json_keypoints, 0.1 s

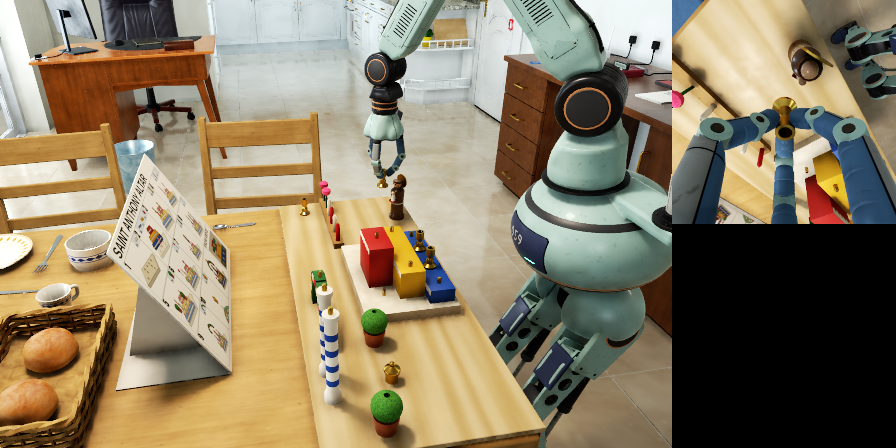R 313 -274 153, 1 0 -100, -39 92 0, 12, tips 0 -13 146, 12 7 146, -13 8 146. Base. Camera 636 922 663, -15 -87 -47, -98 18 -2
{"arm": {"points": [312.7, -273.8, 272.5, 319.6, -289.1, 152.6, 307.0, -259.4, 152.5], "thumb": [0.0, -13.3, 146.0], "index": [12.5, 6.9, 146.3], "middle": [-12.6, 7.8, 146.2]}, "base": [0.0, 0.0, 0.000]}

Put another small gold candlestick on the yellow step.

{"arm": {"points": [319.5, -223.1, 280.5, 325.2, -231.3, 160.5, 316.1, -213.5, 160.5], "thumb": [0.0, -6.0, 142.7], "index": [2.2, 1.6, 140.9], "middle": [-2.4, 1.8, 140.9]}}
